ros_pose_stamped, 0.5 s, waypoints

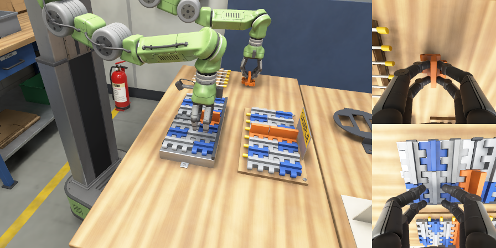R 611 -139 952, 0 -1 -100, -25 97 -1, 31, tips 19 -24 147, 18 24 147, -18 23 147, -18 -24 146. L 609 412 903, 0 0 -100, 96 28 0, 7, tips 19 10 147, 18 -12 147, -18 -12 146, -18 11 146. Base. Camera 877 -775 1434, -37 73 -58, 88 47 3
right_pose: {position: {x: 0.6110, y: -0.1395, z: 0.9516}, orientation: {x: 0.127, y: -0.992, z: 0.005, w: 0.002}}
right_gripper: {position: 0.0313}
right_thumb: {thumb_x: 0.0185, thumb_y: -0.0236, thumb_z: 0.1467}
right_index: {index_x: 0.0184, index_y: 0.0237, index_z: 0.1465}
right_middle: {middle_x: -0.0184, middle_y: 0.0233, middle_z: 0.1466}
right_ring: {ring_x: -0.0184, ring_y: -0.0239, ring_z: 0.1464}
left_pose: {position: {x: 0.6092, y: 0.4117, z: 0.9032}, orientation: {x: -0.602, y: -0.799, z: -0.001, w: 0.002}}
left_gripper: {position: 0.0066}
left_thumb: {thumb_x: 0.0185, thumb_y: 0.0102, thumb_z: 0.1467}
left_index: {index_x: 0.0184, index_y: -0.0124, index_z: 0.1467}
left_middle: {middle_x: -0.0184, middle_y: -0.0118, middle_z: 0.1460}
left_ring: {ring_x: -0.0184, ring_y: 0.0111, ring_z: 0.1460}
base: {forward: 0.0000, left: 0.0000, turn_left: 0.000}

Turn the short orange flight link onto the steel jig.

right_pose: {position: {x: 0.5463, y: -0.2193, z: 0.9721}, orientation: {x: 0.126, y: -0.992, z: 0.001, w: -0.001}}
right_gripper: {position: 0.0309}
right_index: {index_x: 0.0184, index_y: 0.0232, index_z: 0.1464}
right_middle: {middle_x: -0.0184, middle_y: 0.0233, middle_z: 0.1465}
right_ring: {ring_x: -0.0184, ring_y: -0.0234, ring_z: 0.1467}
left_pose: {position: {x: 0.6008, y: 0.3722, z: 0.9861}, orientation: {x: -0.550, y: -0.835, z: -0.003, w: -0.001}}
left_gripper: {position: 0.0000}
left_thumb: {thumb_x: 0.0185, thumb_y: -0.0017, thumb_z: 0.1410}
left_index: {index_x: 0.0184, index_y: 0.0059, index_z: 0.1389}
left_middle: {middle_x: -0.0184, middle_y: 0.0042, middle_z: 0.1387}
left_ring: {ring_x: -0.0184, ring_y: -0.0047, ring_z: 0.1388}
base: {forward: -0.0004, left: 0.0002, turn_left: 0.000}
